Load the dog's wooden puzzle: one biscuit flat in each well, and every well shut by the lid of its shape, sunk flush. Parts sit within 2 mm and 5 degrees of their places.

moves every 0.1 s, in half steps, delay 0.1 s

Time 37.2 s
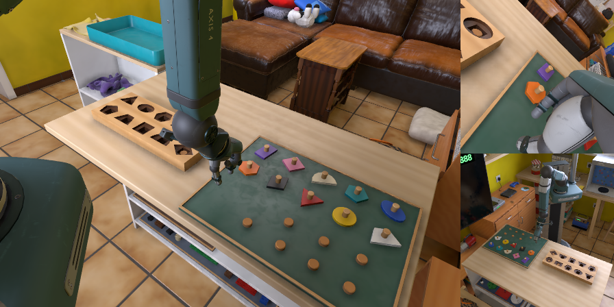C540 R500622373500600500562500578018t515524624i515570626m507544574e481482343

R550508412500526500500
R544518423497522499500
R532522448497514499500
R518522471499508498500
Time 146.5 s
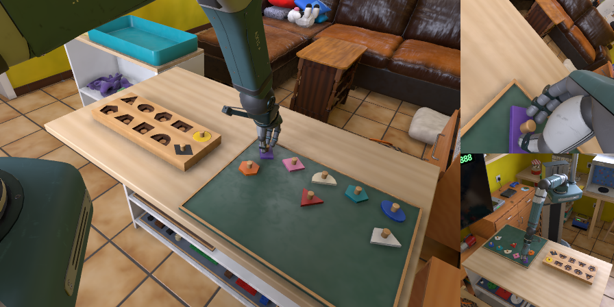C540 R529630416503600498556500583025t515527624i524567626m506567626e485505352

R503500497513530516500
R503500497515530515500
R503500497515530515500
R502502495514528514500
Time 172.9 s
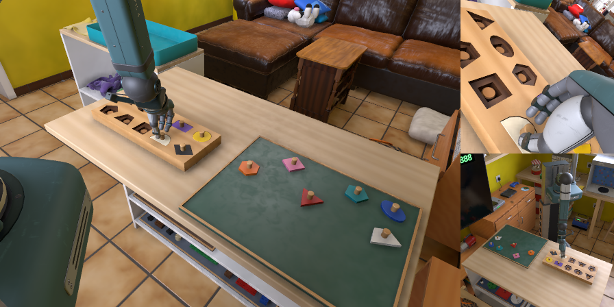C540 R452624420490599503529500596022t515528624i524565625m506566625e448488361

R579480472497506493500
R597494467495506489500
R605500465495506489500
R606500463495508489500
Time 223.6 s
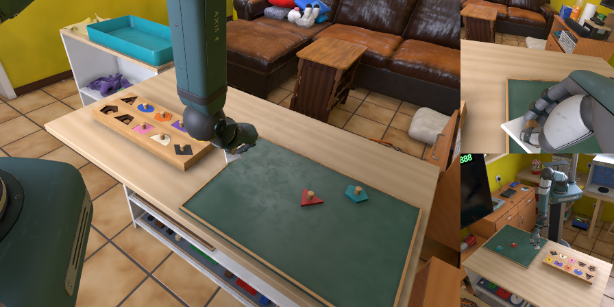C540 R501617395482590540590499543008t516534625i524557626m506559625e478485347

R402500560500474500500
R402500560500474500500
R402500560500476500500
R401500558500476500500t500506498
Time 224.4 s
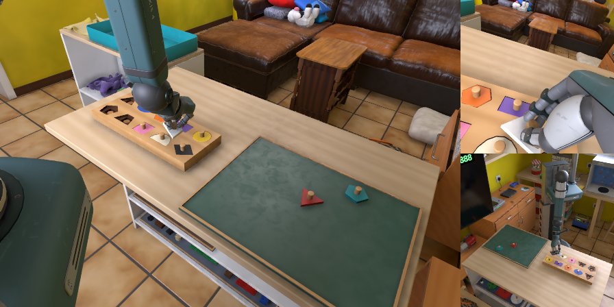C540 R462617418469590531570500571008t515534624i524557625m506559625e453486358

R401500558500478500500
R401498558500480500500
R404500555500480500500
R409502553502482499500
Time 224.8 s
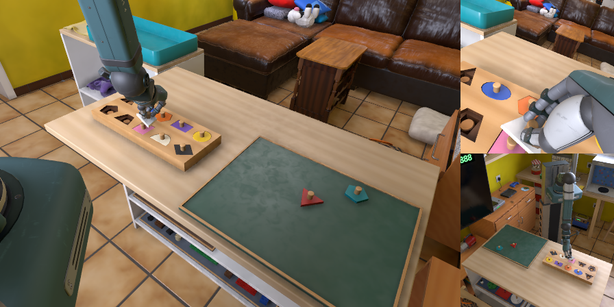C540 R438617432464590524556500583008t515534624i524557625m506559625e441489362

R416506548502484499500
R438512534500490500500
R463514520500494500500
R484510509
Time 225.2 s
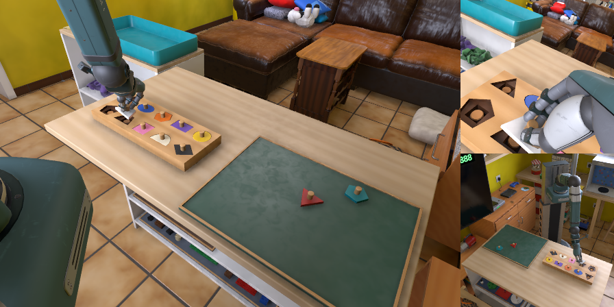C540 R422619442462590520546500589008t515534624i524557625m506559625e433494364

R494506502
hold
R500502500
hold
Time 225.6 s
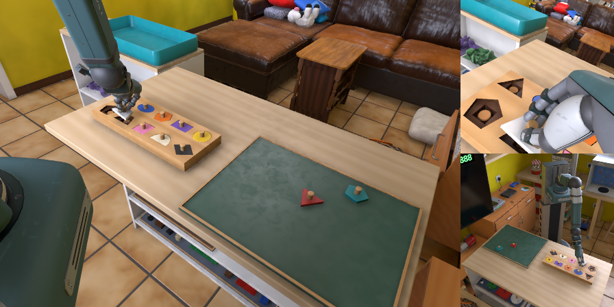C540 R419620443462590519545500589008t515534624i524557625m506559625e432496365

hold
R501506497498496496500
R501512497498494494500
R502512499498496496500
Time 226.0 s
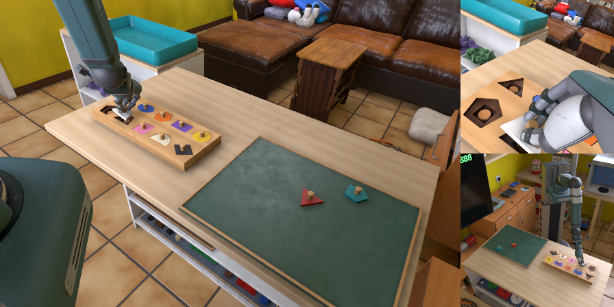C540 R420621443462591518544500590008t515534624i524557625m506559625e432497365

R501510502499498498500
R500514500
R500520500
R498520501
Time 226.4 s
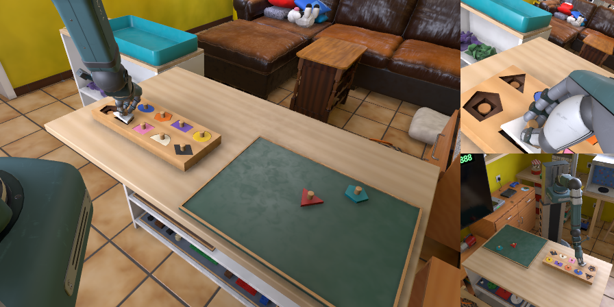C540 R420624443464592517542500591008t515534624i524557625m506559625e432499366

R496516502
R496510502
hold
hold
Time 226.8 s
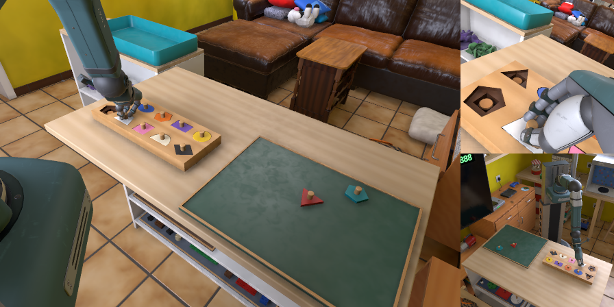C540 R419627443464592517542500591008t515534624i524557625m506558624e431502367

R500500500
hold
hold
hold
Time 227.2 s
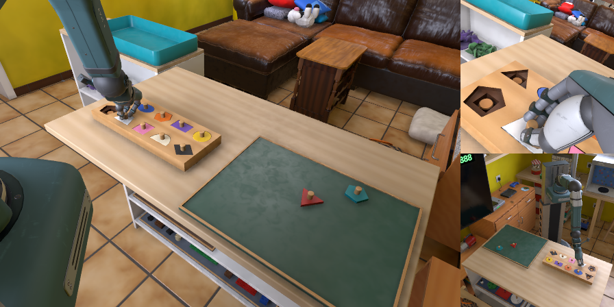C540 R419627444464592517542500591008t515534624i524557625m506558624e431502367

R500500500
hold
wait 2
Rt500506499i500497499m500499501
Rt500503499i500498499
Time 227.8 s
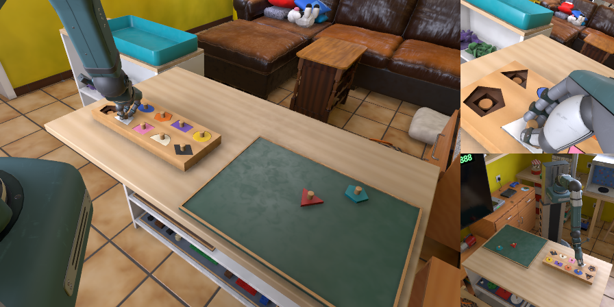C540 R419627443464592517542500591008t515534624i524557625m506558624e431502367

Rt500499500i500501500m500501500
Rt500498500i499503500m500503500
Rt500496500i500504500m500505500
Rt500494500i500509500m500508500
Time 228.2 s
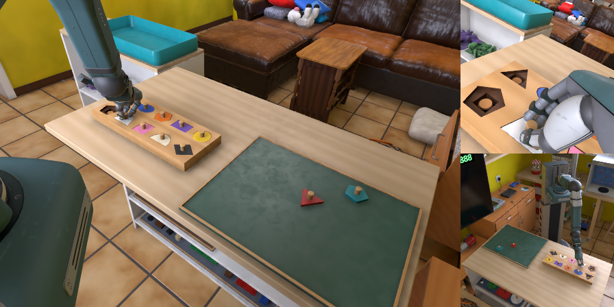C540 R419627443464592517542500591011t515532625i524558626m506559625e431502367

Rt500496500i500507500m500508501
Rm500508501
Ri500501500
R500490500m500504501
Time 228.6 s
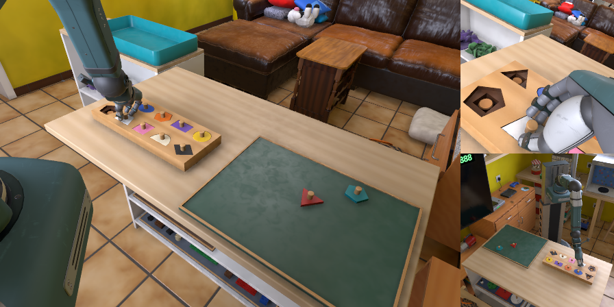C540 R419627443464592517542500591023t515528625i524566625m506566625e431502367

R500472500
R515460489m500498500
R538462478498504496500m500496500
R563474465498506496500m500496500
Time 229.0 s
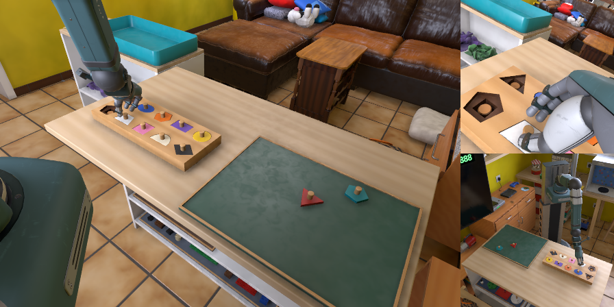C540 R420622443464592517542500591026t515527625i524566625m506570626e432497365

R585488454496510495500
R593498448495512493500
R597500447495512493500
R599500446495512493500
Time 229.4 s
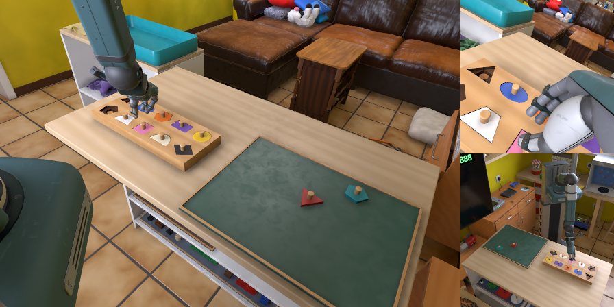C540 R437618433469593518548500587024t515527625i524566625m506566626e440490362

R599500446498514494500
R599500446496514495500
R600500448495514493500
R602500447495514493500
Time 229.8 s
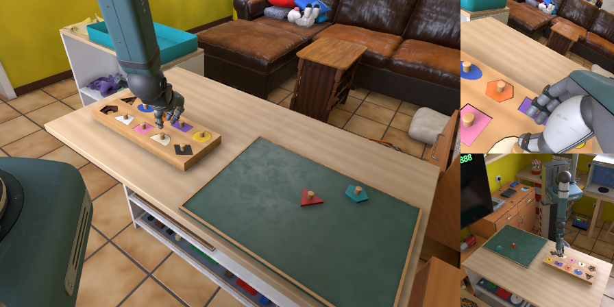C540 R455618423474595518556500583024t515527625i524566625m506566626e452486359

R601500445495516493500
R599500446495516493500
R600500448495516493500
R601500445493516494500
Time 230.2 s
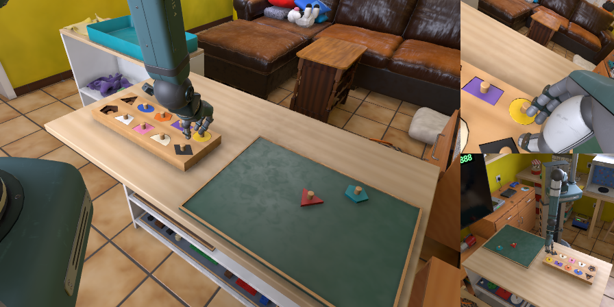C540 R479618411480596518566500575024t515527625i524566625m506566626e463484354

R601500445493516494500
R601500445495516493500
R601500445496516495500
R601500445494516496500
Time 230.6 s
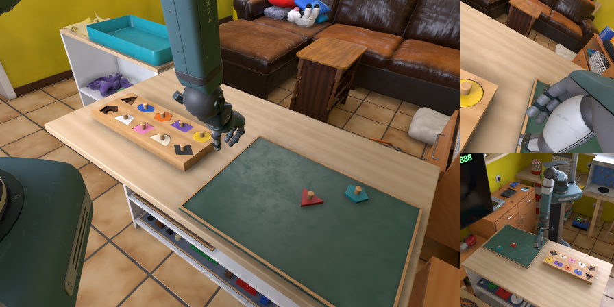C540 R497618401485598516573500568024t515527625i524566625m506566626e475483348

R601500445494514496500
R601500445493514494500
R600498443493514494500
R602498443494514496500
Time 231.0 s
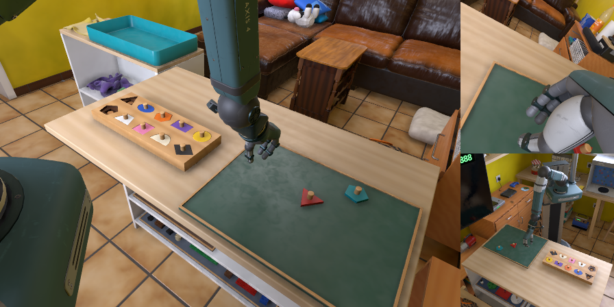C540 R518618389490599513581500559024t515527625i524566625m506566626e485484340

R601500445494512496500
R595506448494510496500
R588516451496510495500
R566524462497508497500
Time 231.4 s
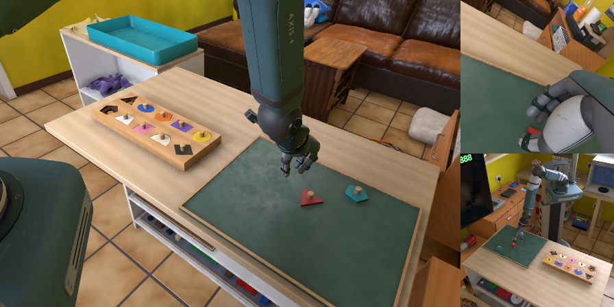C540 R542619377494599509586500550024t515527625i524566625m506566626e494486332

R540526477
R518522486499502498500
R506514493
hold
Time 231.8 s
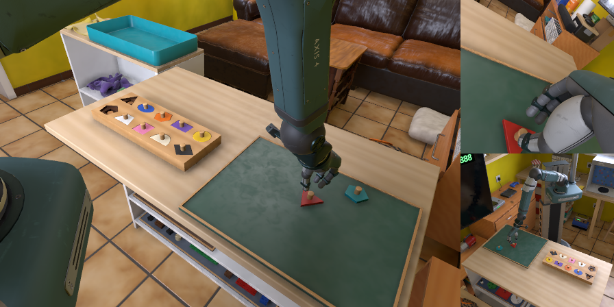C540 R552624371496600508588500547024t515527625i524566625m506566626e500492330

R500502500
hold
hold
R500502500
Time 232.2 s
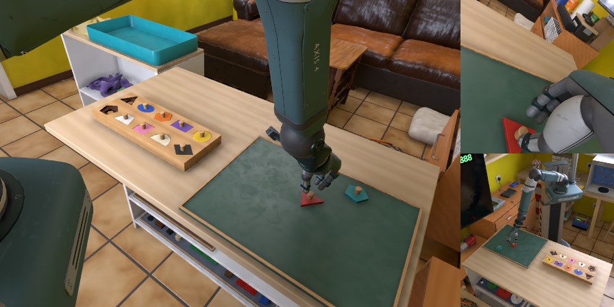C540 R552625371496600508588500547024t515527625i524566625m506566626e500493330

R502512499
R501524497
R499526498
R500522500t500506500i500495500m500495500
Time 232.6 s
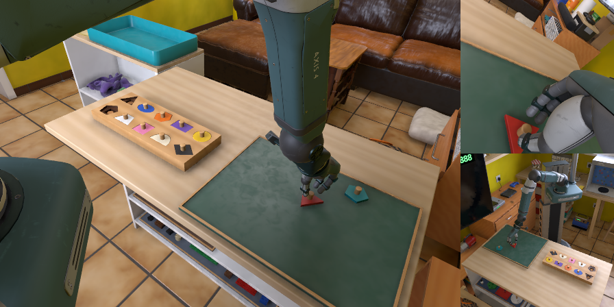C540 R552628371496600508588500547024t515527625i524566625m506566626e501495330

R500514500
R500508500i500495500m500494500
Rt500505500i500494500m500494500
Rt500505500i500495500m500494500
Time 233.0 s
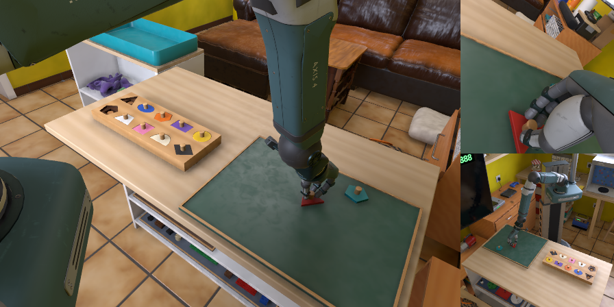C540 R552631371496600508588500547013t515533625i524561626m506560626e502498331

Rt500501500i500494500m500499500
Rt500503499i499498499m500498499
R500500500498498501500t500505498m500498498
R500500500494490496500t501506498
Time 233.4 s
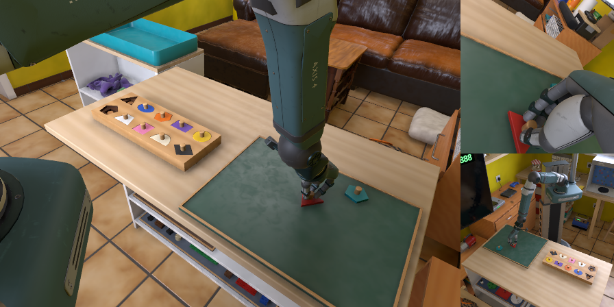C540 R552631371496600507588500547009t515533625i524557626m506558626e502498331

R499500503489482494500
R497500503486478493500i500498499
R497500503487476490500m500497499
R499498503487478490500
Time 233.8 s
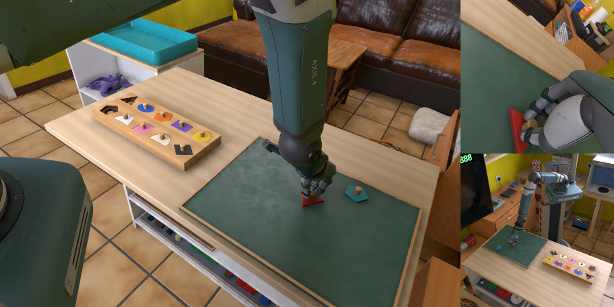C540 R552631371501600499581500558009t515535624i524558625m506559625e502498331

R498500501490482491500
R498500501493486494500
R498500501496492495500
R498504501497496499500
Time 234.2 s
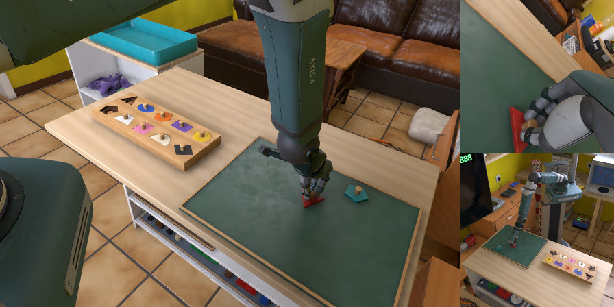C540 R552631371507600493573500568009t515535624i524558625m506558625e501498332

R500508500
R500504500500500500500
R500498500
R500484500
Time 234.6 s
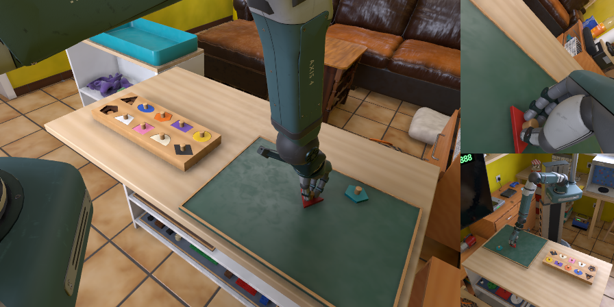C540 R552632371507599492573500569008t516535624i524558625m506558625e501498332

R498466501
R490442506500498500500
R479430517500494500500
R454446534500490500500
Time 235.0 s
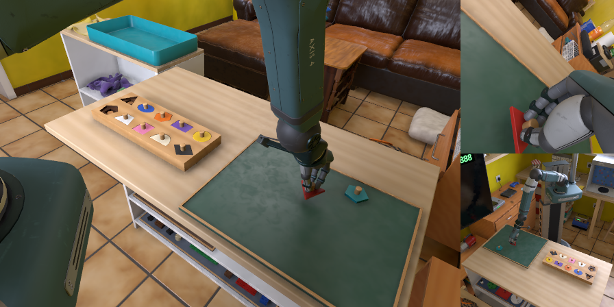C540 R551625372508599493572500569008t516535624i524558625m506558625e499492331

R428472551501484502500t499505499
R414488564501480502500
R410496565501478502500
R408500566501478502500
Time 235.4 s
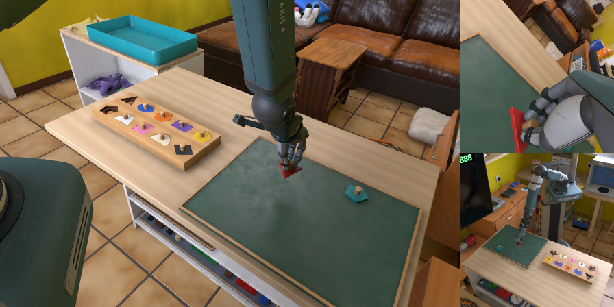C540 R538617382508599494564500577008t515535625i524558625m506558625e490484335

R409500568501478502500
R407500569501478502500
R406500567501478502500
R406500567501478502500
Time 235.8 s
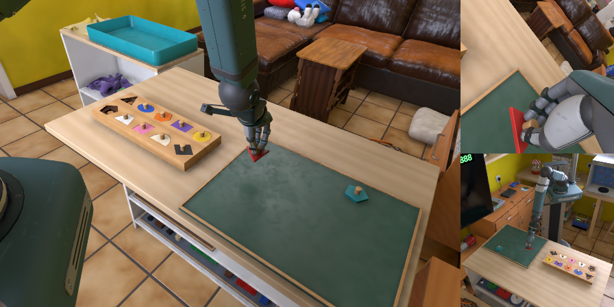C540 R519617396509600495551500586008t515535625i524558625m506558625e481483343

R407500569501478502500
R407500569501478502500
R406500567501480502500
R406500567501480502500
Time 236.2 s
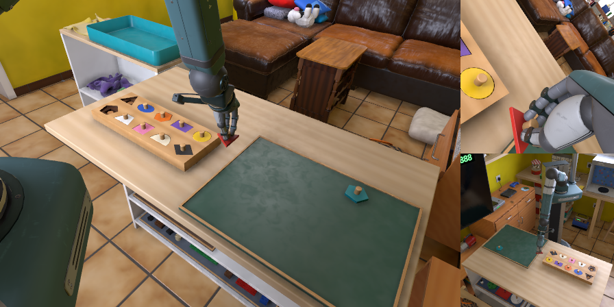C540 R497617412509600497534500594008t515535625i524558625m506558625e471484351

R406500567503480501500
R406500567503480501500
R406500565501480502500
R406500565501480502500
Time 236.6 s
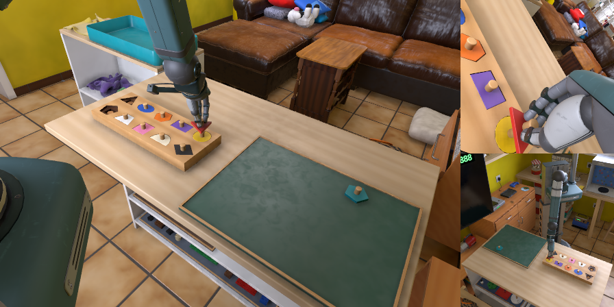C540 R478617426508600499520500598008t515535625i524558625m506558625e460486357

R406498567501482502500
R408500566501482502500
R408500564501482502500
R408500564501484502500
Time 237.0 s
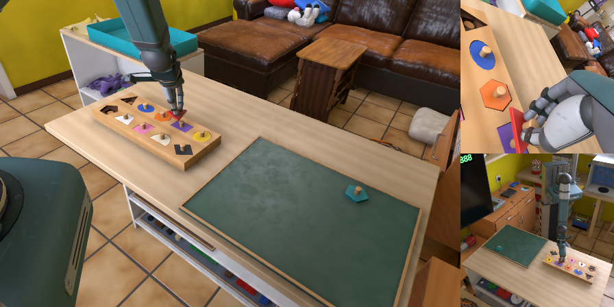C540 R461617438508600499507500600008t515535625i524558625m506558625e450491362

R408498566501484502500
R408500566501484502500
R408500564501486502500
R408498564503486501500
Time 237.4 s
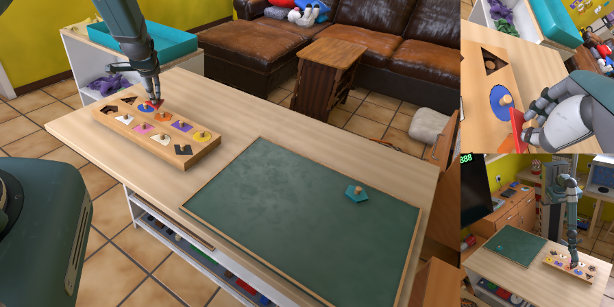C540 R439617454507600500494501600008t515535625i524558625m506558625e440498366

R408498564503486501500
R413504562501488502500
R423508555501490502500t501505498
R444512538503492501500
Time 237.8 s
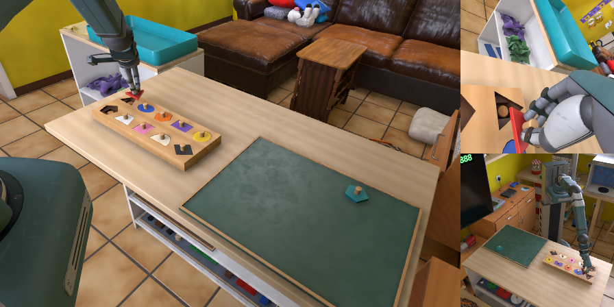C540 R420617468506600500485501599008t515535625i524558625m506558625e431510369

R465514521
R485512511
R495508504500500500500
hold
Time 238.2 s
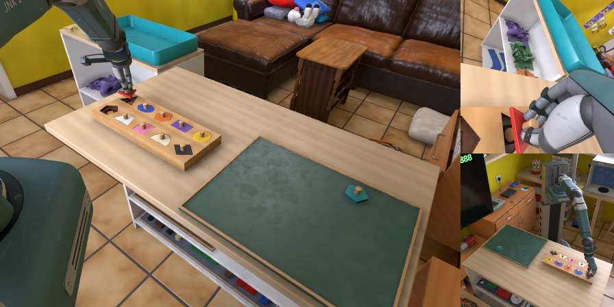C540 R414620472506600501482500598008t515535624i524558625m506558625e427519370

hold
hold
R502510499502504504500
R504520498500508504500
R504520498
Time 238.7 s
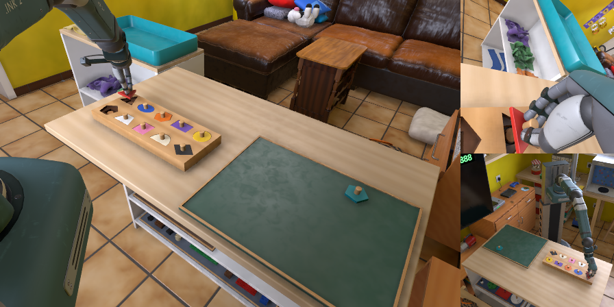C540 R414621472505600501483500599008t515535624i524558625m506558625e427520370

R501514502501502502500
R500514500
R500516500
R500516500
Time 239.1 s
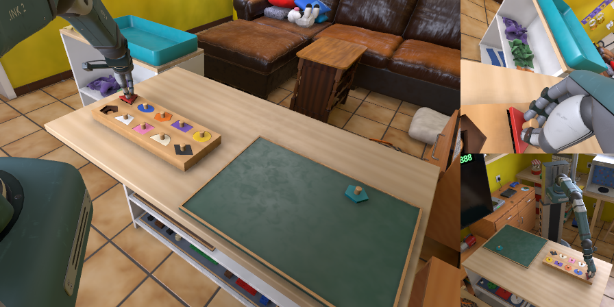C540 R414625472504600501485500599008t515535624i524558625m506558625e427523371

R499514498
hold
hold
R500502500t500504499m500498499
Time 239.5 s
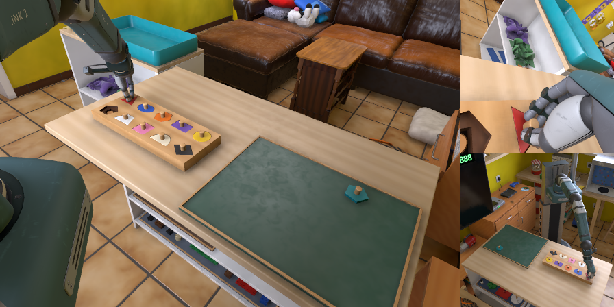C540 R414627472504600501485499599008t515535624i524558625m506558625e427526371

Rt500501500i500499500m500499500
Rt500499500i500501500m500501500
Rt500497500i500503500m500503500
Rt500495500i500505500m500506500
Rt500493500i500507500m500508500
Rt500493500m500505500
Rt500494500i500505500
R500496500i499503500
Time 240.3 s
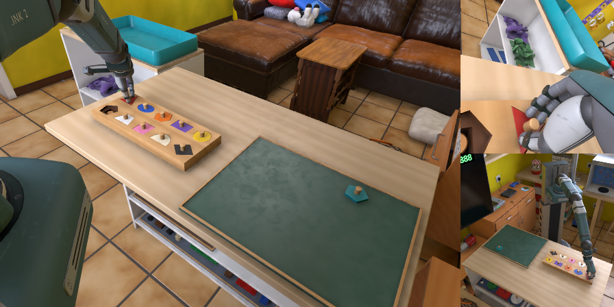C540 R414627472504600501485499599022t515529624i524565625m506566625e427526371

R500478500t500501501
R504460498i500500501
R524456486498504501500t500502500i500498500
R549464473498510501500
